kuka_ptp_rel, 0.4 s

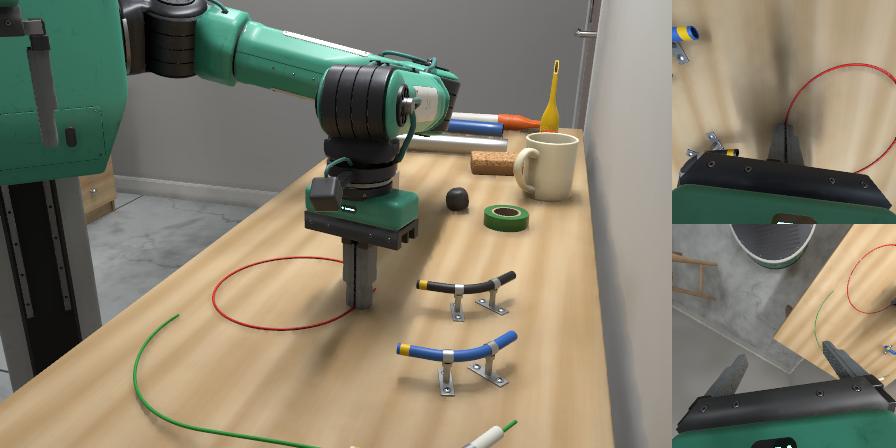R joints 96 18 -71 89 -84 110 -107, 577 -28 1042, 0 0 -100, 0 100 0, 110. L joints 67 53 -64 103 78 -100 167, 579 312 832, 0 -1 -100, -86 -51 0, 1. Torso joints 514. Camera 1121 17 1153, -84 41 -36, 44 90 0

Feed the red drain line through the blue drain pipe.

L: PTP_REL {A1 0.50, A2 -0.16, A3 0.23, A4 -0.14, A5 0.39, A6 -0.60, A7 -0.48}
L: GRIP(0.3)
